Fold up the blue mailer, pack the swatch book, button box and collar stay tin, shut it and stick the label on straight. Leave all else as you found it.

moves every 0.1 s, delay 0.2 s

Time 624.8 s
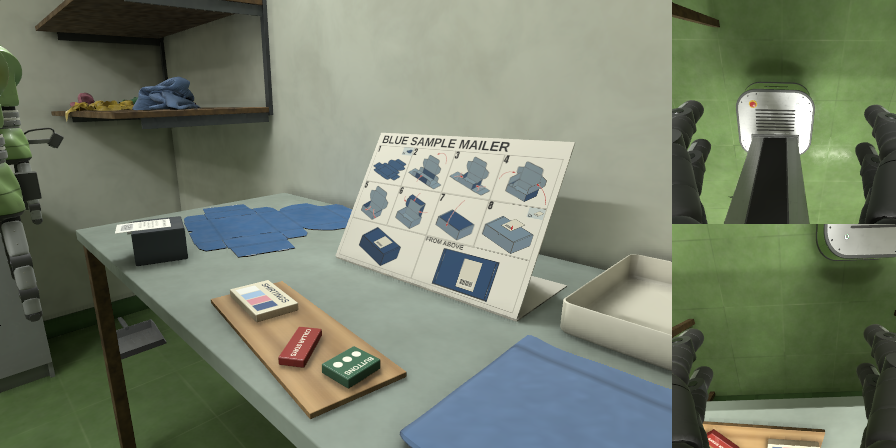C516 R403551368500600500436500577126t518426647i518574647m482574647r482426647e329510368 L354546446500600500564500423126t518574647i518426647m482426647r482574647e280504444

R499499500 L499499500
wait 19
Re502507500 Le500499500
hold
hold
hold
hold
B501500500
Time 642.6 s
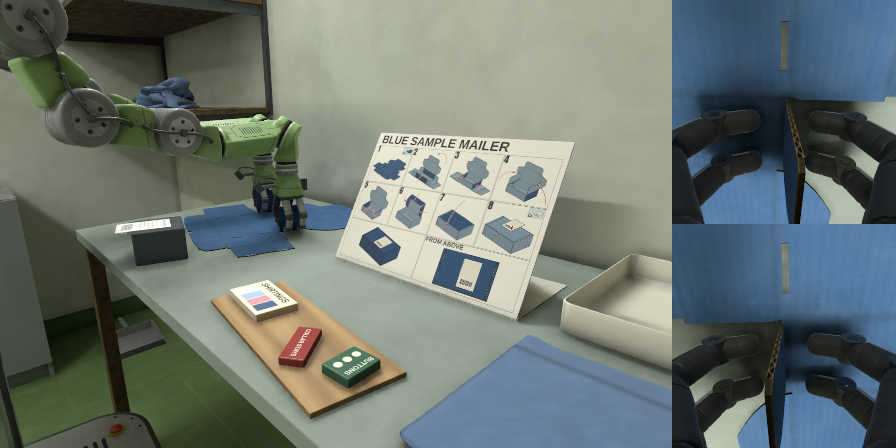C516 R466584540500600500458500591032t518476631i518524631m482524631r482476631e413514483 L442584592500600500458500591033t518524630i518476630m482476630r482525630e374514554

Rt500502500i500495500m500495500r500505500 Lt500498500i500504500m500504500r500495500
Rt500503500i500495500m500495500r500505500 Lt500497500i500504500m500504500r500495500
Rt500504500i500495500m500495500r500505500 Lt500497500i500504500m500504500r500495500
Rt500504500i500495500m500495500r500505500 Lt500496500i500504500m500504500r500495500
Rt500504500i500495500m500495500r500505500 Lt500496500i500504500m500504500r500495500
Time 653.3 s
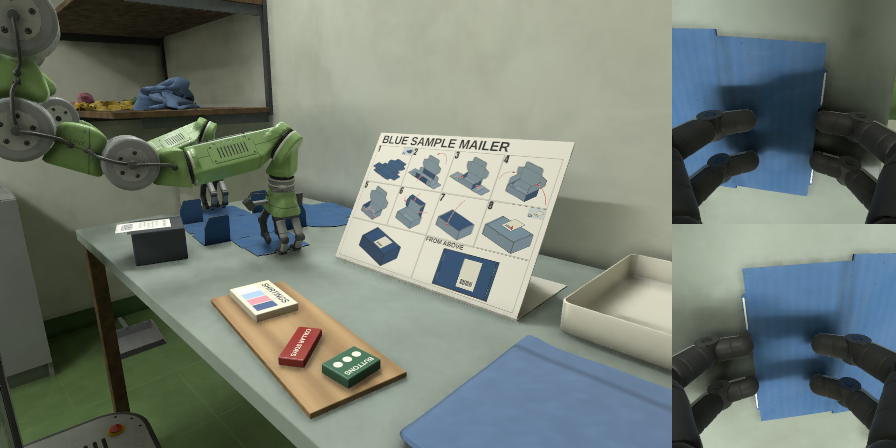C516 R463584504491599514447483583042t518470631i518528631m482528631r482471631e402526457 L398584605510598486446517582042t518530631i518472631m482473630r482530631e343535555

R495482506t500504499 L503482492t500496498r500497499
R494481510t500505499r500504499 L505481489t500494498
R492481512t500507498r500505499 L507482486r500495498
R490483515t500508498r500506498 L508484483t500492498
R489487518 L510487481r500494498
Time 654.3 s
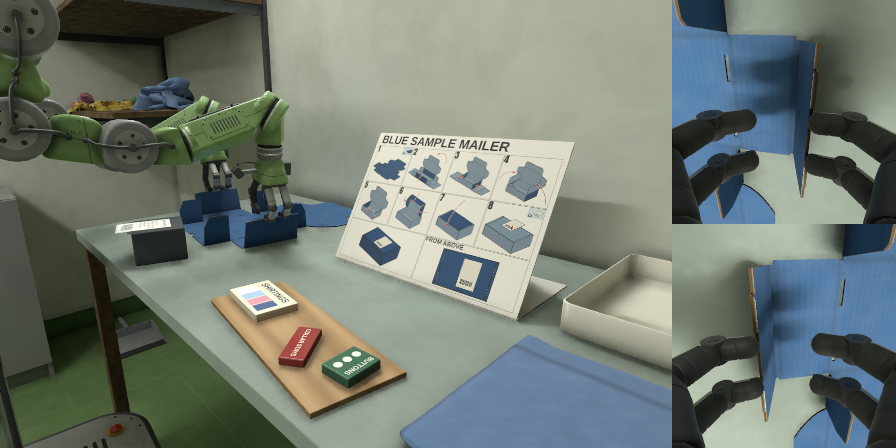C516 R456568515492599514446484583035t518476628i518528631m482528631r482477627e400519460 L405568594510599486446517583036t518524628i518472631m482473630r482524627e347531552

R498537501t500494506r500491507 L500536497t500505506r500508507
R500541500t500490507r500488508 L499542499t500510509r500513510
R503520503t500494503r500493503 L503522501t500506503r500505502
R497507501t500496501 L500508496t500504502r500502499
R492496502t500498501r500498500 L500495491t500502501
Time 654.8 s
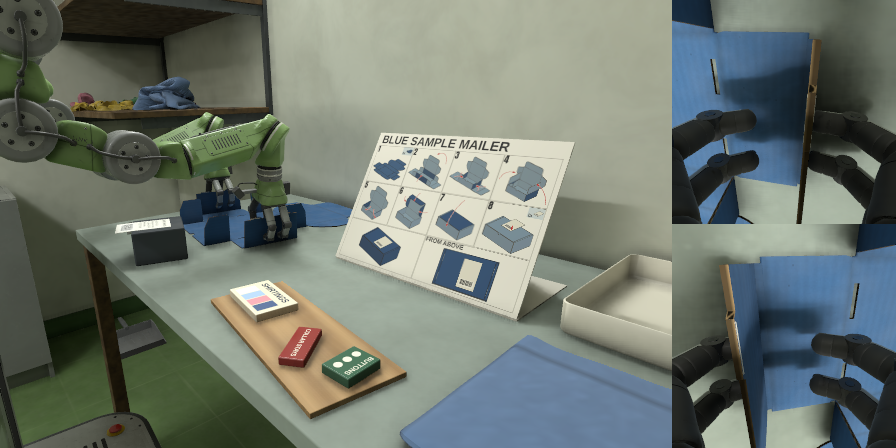C516 R455582518490599514447483583038t518474631i518528631m482528631r482472632e400524461 L407582592509599485446517583039t518527631i518472631m482472630r482528632e346536549

R492489504t500500499r500501499 L501488491r500498498
R495486506t500502499r500503498 L503485492t500498499
R496483509t500504498 L505484491r500495498
R494481512r500505498 L506482489t500496498
R491481514t500506498r500506498 L507481486t500494498r500494498
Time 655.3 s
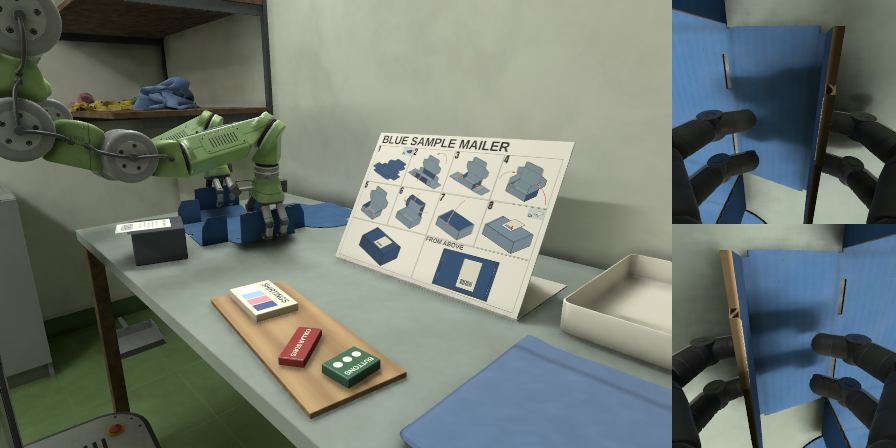C516 R453579519491599514446483583044t518467632i518528631m482528631r482467632e399523461 L408578589510599486446517583044t518532632i518472631m482472630r482532631e346536548

R489482516t500508498r500508497 L508482482t500493498r500493498
R488485517t500509498 L509485481t500493498r500492498
R490489514t500509498r500508498 L508489485t500494498r500493499
R498493501 L500493499
R508493485t500504500 L490492514t500497500
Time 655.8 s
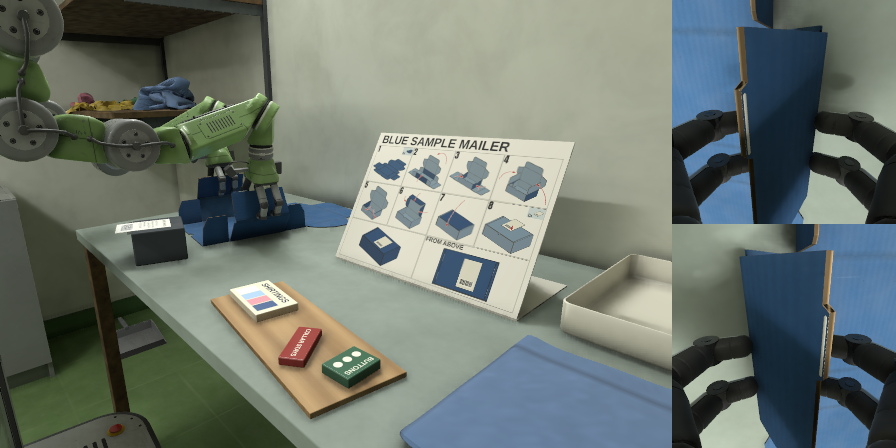C516 R449569526492599514446483583040t518472630i518528631m482528631r482472629e399518464 L412568583510599487446517583040t518528630i518472631m482472630r482527629e349533547

R513483476r500501501 L485482523r500499501
R512474475t500500501r500497502 L484474523t500500501r500500501
R509473481t500498501r500496502 L488473516t500502501r500502501
R505477488t500496501 L492477509t500503501r500503501
R503486495 L496486504
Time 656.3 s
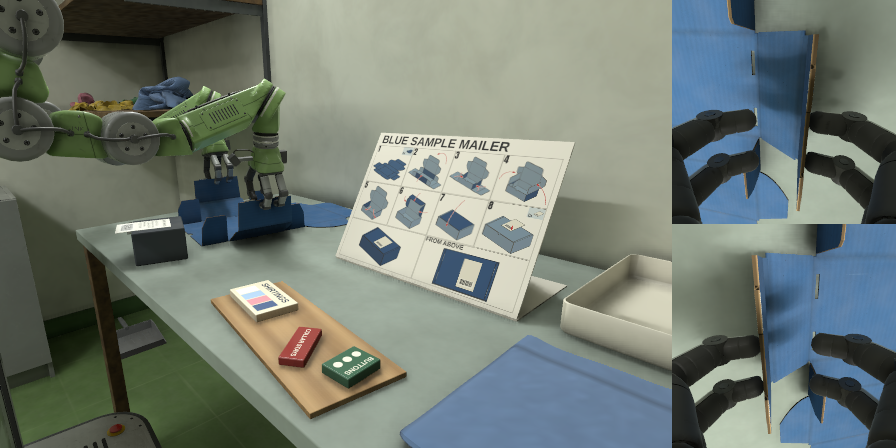C516 R454560517491598515447482583036t518476630i518528631m482528631r482475630e400515462 L406560592510598485446518582037t518525630i518472631m482472630r482525630e347527550

Lr500502500
R500499500t500499500 Lt500501500
Lr500501500
R500499501t500504500i500497500m500497500r500503500 L501499497t500496500i500503500m500502500r500497500
R508499510502500498500t500505500i500495500m500495500r500505500 L507499487t500495500i500505500m500505500r500495500e503498495
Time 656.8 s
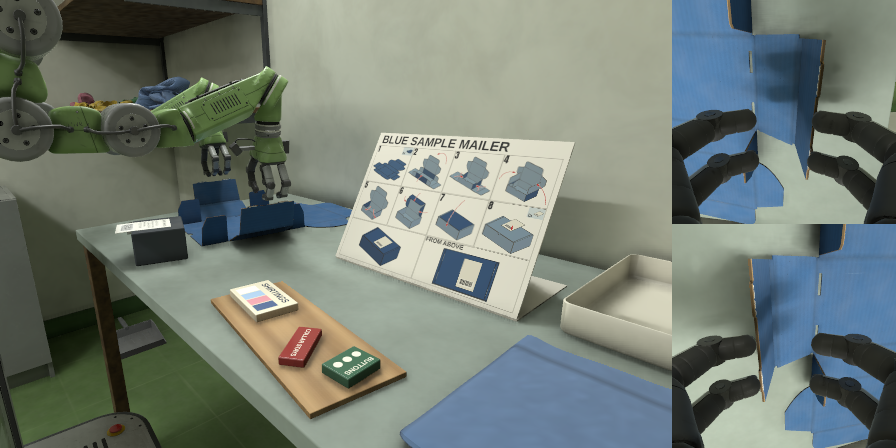C516 R456556516491598515447483583039t518472631i518528631m482528631r482472631e401511461 L405555593510598485446518583040t518528631i518472631m482472630r482527630e347520552

R519499520503500496500i500495500m500495500r500505500 L515500476t500495500e505497490
R528499529505500494500t500503500i500495500m500495500r500505500 L522501466t500497500i500505500m500505500r500495500e506496486
R533500536506500492500i500495500m500495500r500505500e512502510 L527502460i500505500m500505500r500495500e509497484
R535499538507500491500i500495500m500495500r500505500e509498509 L528503457500501500500t500498500i500505500r500495500e511499484
R534500539506500492500t500502500i500495500m500495500r500505500 L527506457t500498500i500505500m500504500r500495500
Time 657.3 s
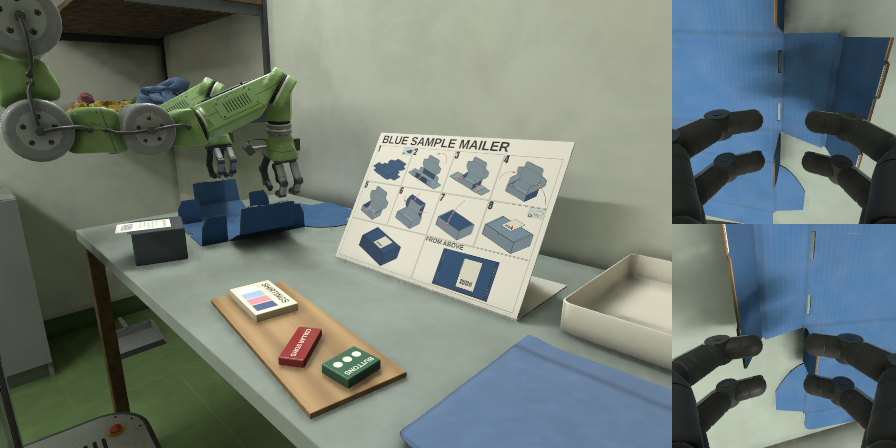C516 R465555526496598520445481582029t518478631i518522631m482522631r482478631e407512466 L413556582510598486446517583029t518522631i518477630m482478630r482522630e349519547

R528506542505500493500t500503500i500495500m500495500r500505500 L524515460t500497500i500505500m500504500r500495500
R521515544505501494500t500504500i500495500m500495500r500505500 L520527465t500496500i500505500m500504500r500495500
R515522544504501495500t500504500i500495500m500495500r500505500 L517535470t500496500i500505500m500504500r500495500
R511526540503501495500t500504500i500495500m500495500r500505500e511505524 L514538473t500496500i500505500m500504500r500495500e503511494
R505531526502500496500t500504500i500495500m500495500r500505500 L509538481t500496500i500505500m500504500r500495500
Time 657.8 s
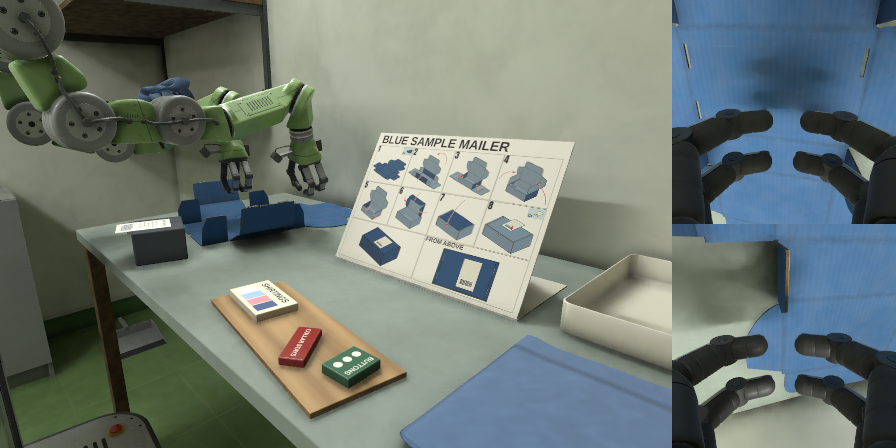C516 R480561550506596529443480580017t518482631i518515631m482515631r482485631e417508479 L428565562509599486447517583017t518518631i518485630m482484630r482515630e355523539

R499534510t500504500i500495500m500495500r500505500 L504536490t500496500i500505500m500504500r500495500
R493527499t500504500i500495500m500495500r500505500 L501530496t500496500i500505500m500504500r500495500
R489517494t500504500i500495500m500495500r500505500 L499526499t500496500i500505500m500504500r500495500
R486506491501501498500t500505500i500495500m500495500r500504500 L498522500t500496500i500505500m500504500r500496500
R483498490t500505500 L497521500t500497501m500505500
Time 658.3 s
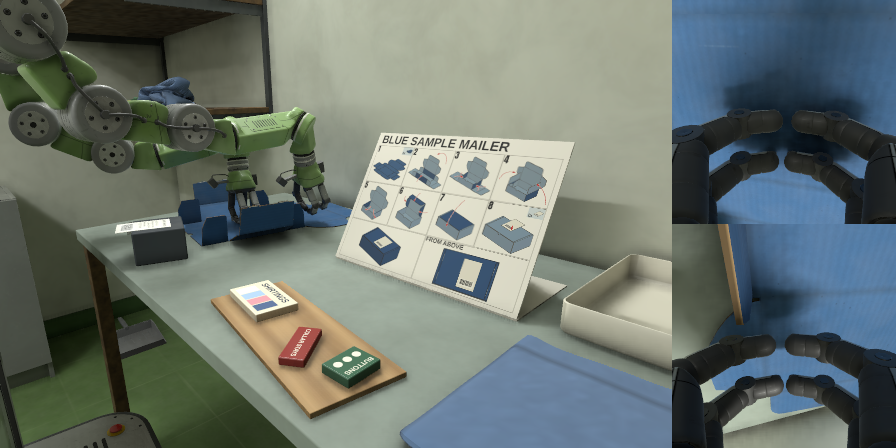C516 R480576559509595530443480579004t518488631i518508631m482508631r482492631e419512486 L433584555509599485447517583004t518512631i518492631m482489630r482508631e355529536

R484490491501500499500t500505500 L497522499t500498502m500505500
R485489491501500499500t500505500 Lt500498503
R484491490501500499500t500504497i500493496m500492495r500508495 Lt500498503
R481492489501500499500t500508494i500485490m500484490r500516490 Lt500498503
R479494488501500498500t500513489i500478483m500478483r500523483 Lt500498503
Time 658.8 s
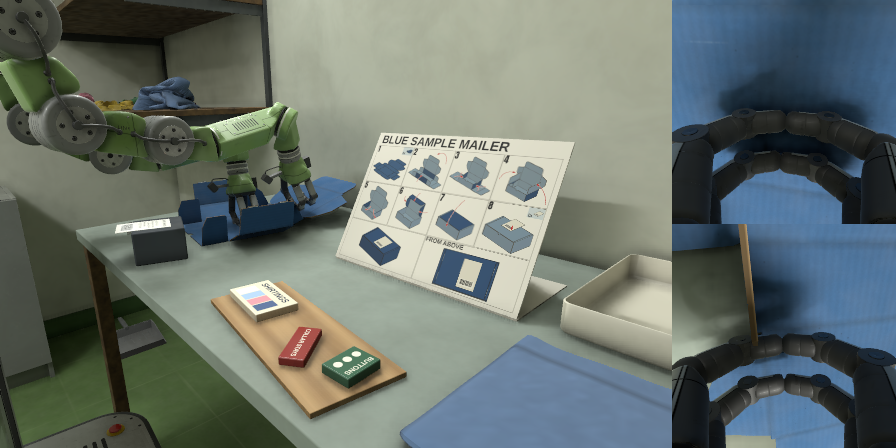C516 R472570554514593533442480579000t518493632i518506632m482506632r482493632e411518479 L433585555510599488447516583000t519507628i518494630m482492631r482504629e356530536

R479497488t501514489i500478482m500477482r500523482
R479500488501500499500t501510492i500483487m500482486r500518486 Lr500502502
R480503488501500498500t500505495i500489492m500488491r500512491 Lt500500501i500504498m500505497r500498499
R479507487501500499500t500505496m500488492r500512492 Lt500495498i500512493m500513492r500490494
R480511487501500499500t500511493i500482487m500480485r500520485 Lt500490494i500519487m500521486r500483488
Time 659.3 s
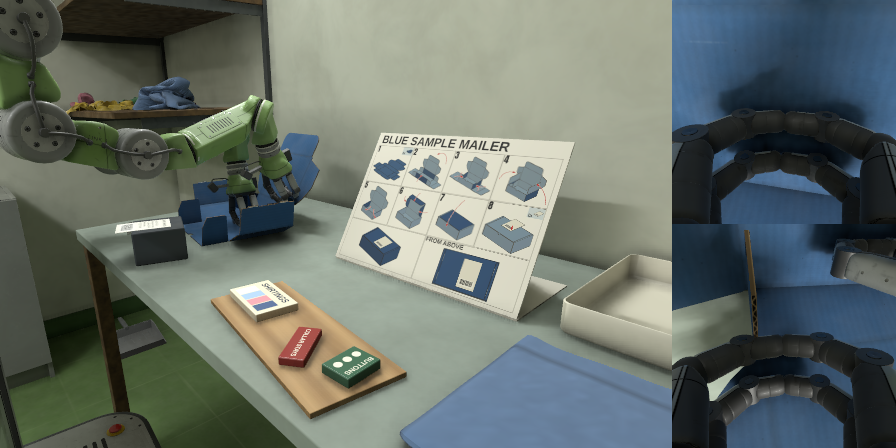C516 R461565547518591536441481578000t519494629i518504630m482506631r482494631e401524470 L433585555510599488447516583000t519506628i518494630m482492631r482504629e356530536

R482514489501501499500t500513491i500479484m500477482r500523482 Lt500488493i500521485m500522484r500481486
R487514492
R502505501499500501500t500513491
R517492510498499503500 L497518498m500521486
R526480515497500507500 L497508498
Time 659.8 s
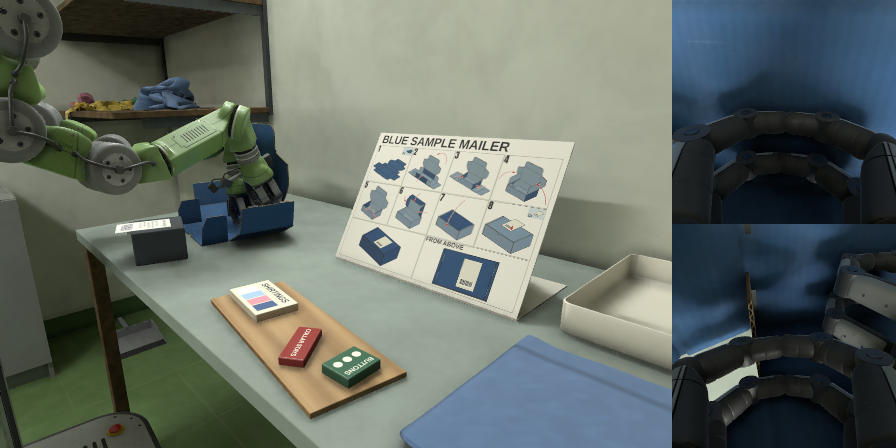C516 R452568541521590538441481578000t518494629i518504630m482506631r482494631e391529461 L433586555511599489447515583000t519506628i518496629m482493629r482504628e356530535

R523472516495500509500 L496494498
R500474514493500511500 L489478500
R473482510491500513500 L481462503t500488492i500520485e489497502
R455492508489501514500e501480518 L470457503r500479485e494498502
R449502509490501513500 L464460502499500501500
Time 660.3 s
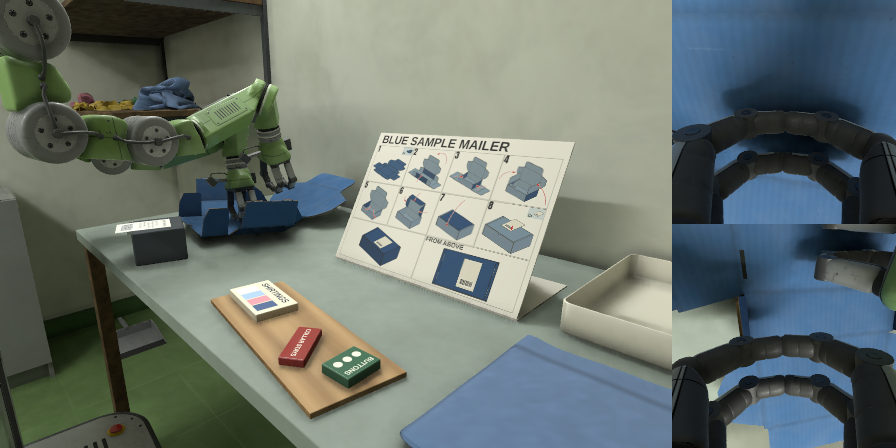C516 R458558548506596528443480580000t518494629i518504630m482506631r482494631e403517473 L431580556509599486447517583000t519506628i518496629m482494629r482505629e354530535

R456520512493500509500t500511492i500481486m500479484r500521484 L459471496498500503500
R467535515496500505500t500507495i500487491m500484489r500516489 L455481489496500505500m500521485
R476544514t500503498i500493496m500491494r500510494 L453488486496500506500m500520485r500480485
R482546512t500498500i500500499m500497498r500503498 L451492486496500507500t500492494i500515489m500515489r500485489
R489541506 L448497489495500506500t500496498i500509494m500509494r500491494
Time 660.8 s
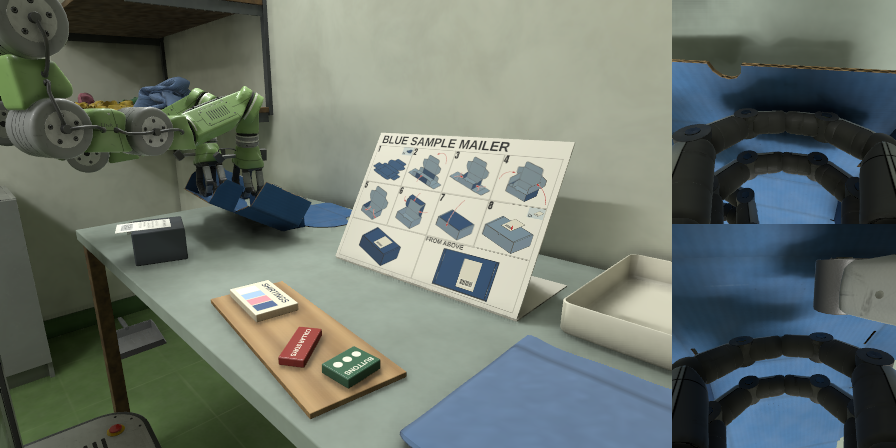C516 R435567554491599514447484583000t518494629i518504630m482506631r482494631e399513480 L409563552507598483446518582000t519506628i518496629m482494630r482504629e341528532

R495532501i500500499m500497498 L448503493495500505500t500501500i500502498m500503498r500497498
R499518498r500503498 L451510496495500505500t500503501i500499500m500500499r500501500
R500506499m500497498e500504498 L458517499496501505500m500500499e472489488
Rt500503499i500495497m500494496r500506496 L472526505e483497492
Rt500508495i500487491m500486489r500514489e500502500 L485531508499500501500t500498499i500504497m500505497r500496497e493510497
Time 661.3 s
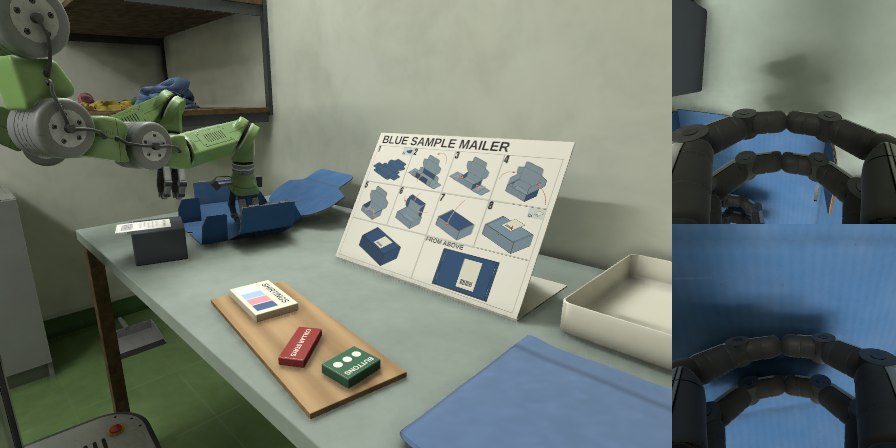C516 R431583556491599514447483583000t518491629i518505630m482506631r482494631e397520481 L383565547499597475445521581000t519508629i518495630m482493630r482505629e321522524

R500501499t500510493i500485489m500484487r500516487e500500500 L497527509t500492495i500512491m500513491r500488491e502513502
Rt500505497i500492495m500490493r500510493 L504518508t500487491i500519485m500519485r500481485
Rt501500500i500499499m500496498r500504498 L504509504t500490493i500516488m500516488r500484488
Rt500498501i500501501m500499499r500501499 Lt500495496i500509493m500510493r500490493
Lt500499499i500503498m500504497r500496498
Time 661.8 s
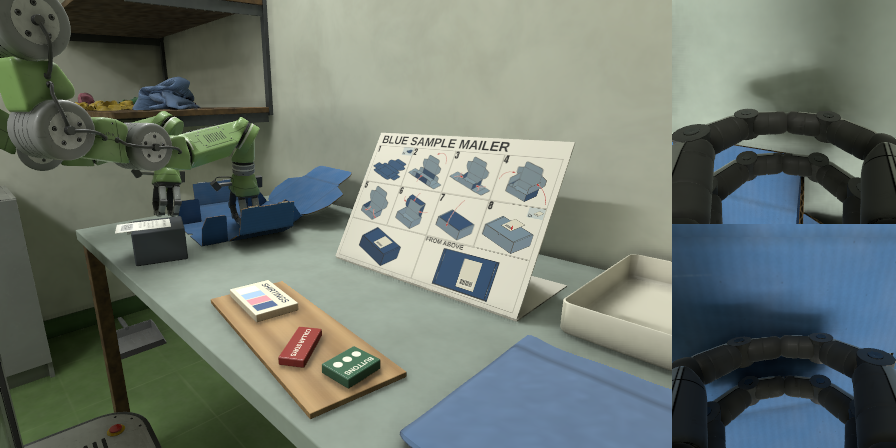C516 R431583556491599514447483583000t518493628i518504628m482506630r482494630e397521481 L378578551497596473445521580000t519507628i518496628m482494628r482505628e318525522

Rt500499500m500499499 Lt500504501i500497501m500498501r500502501
R500501499t500503498i500496497m500494496r500506496
R500508499t500509494i500488491m500486490r500514490 L501500500r500502501
R499515499t500513491i500481485m500480484r500519484 L502500501t500498499i500503498m500503497r500497498
R499517499t500508494i500487490m500486489r500514489 L502500501t500499502i500499502m500499501r500502502
